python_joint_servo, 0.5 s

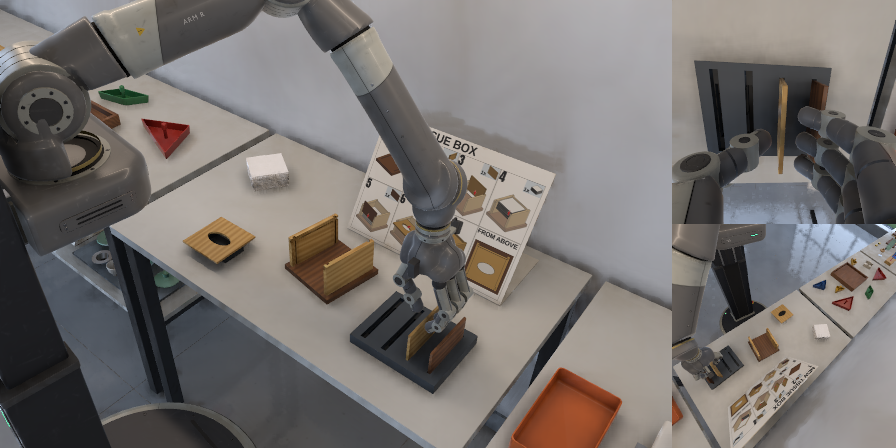R joints 15 68 -32 90 42 40 -2, 515 -379 115, 1 -7 -100, 13 -99 7, 26, tips 0 -26 175, 30 23 178, 0 23 178, -30 24 178. Torso joints 928. Base. Camera -181 -874 974, 53 58 -62, 74 -68 0
arm.servo_j([0.261, 1.192, -0.564, 1.573, 0.733, 0.698, -0.030])
arm.gripper.move(0.026)
arm.move_thumb(0.000, -0.026, 0.175)
arm.move_index(0.030, 0.023, 0.178)
arm.move_middle(0.000, 0.023, 0.178)
arm.move_ring(-0.030, 0.024, 0.178)
torso.move(0.928)
base.move(0.000, 0.000, 0.000)

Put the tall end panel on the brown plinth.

arm.servo_j([0.278, 1.236, -0.541, 1.545, 0.753, 0.671, -0.031])
arm.gripper.move(0.011)
arm.move_thumb(0.000, -0.019, 0.175)
arm.move_index(0.030, 0.014, 0.178)
arm.move_middle(0.000, 0.014, 0.178)
arm.move_ring(-0.030, 0.015, 0.178)
